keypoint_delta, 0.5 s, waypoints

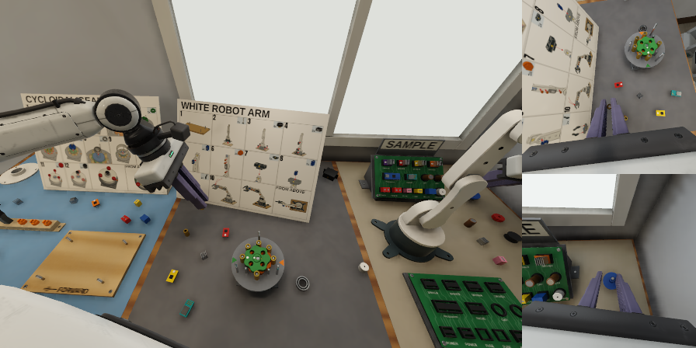R 653 415 404, 16 81 57, 96 0 -26, 33. L -152 394 315, 34 94 -1, -2 0 -100, 11. Base. Head 18 44. Camera 494, 0 69 72, 100 0 0

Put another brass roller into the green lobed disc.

R500500500 L569459429488501488499501464 B500500500 E500500
